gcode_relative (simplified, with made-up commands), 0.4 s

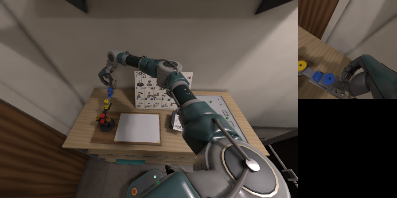R 725 -50 218, 1 -1 -100, 60 80 0, 9, tips 16 33 124, 25 57 126, 6 57 126, -10 43 55, -22 42 50. Base. Head -29 50. Camera 123 -40 685, 56 -31 -77, -49 -87 0

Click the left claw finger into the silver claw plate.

G91 G1 X-0.1 Y-0.2 Z-8.3 A0.0 B0.0 C0.0 S0.0
